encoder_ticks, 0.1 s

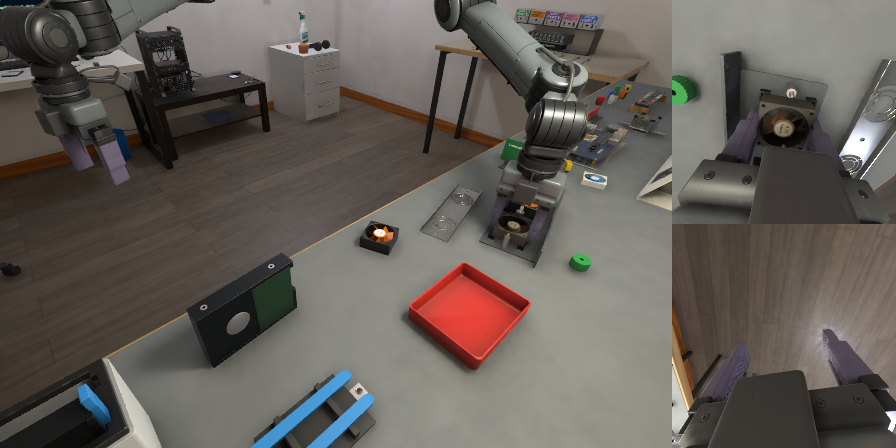R joints 25 -4 -9 60 1 -85 9, 562 -152 145, 0 0 -100, 0 -100 0, 94. L joints -14 5 50 78 -40 -68 -18, 200 523 28, 0 0 -100, -13 -99 0, 59. Torso joints 746. Base. Camera 838 474 439, -70 -38 -61, -48 88 1
2332,1997,1942,2727,2062,1080,2151,94,1885,2102,2612,2939,1596,1276,1842,59,746,0,0,2048

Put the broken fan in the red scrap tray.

2332,1997,1942,2727,2062,1081,2151,94,1896,2075,2657,2996,1542,1223,1855,45,746,0,0,2048
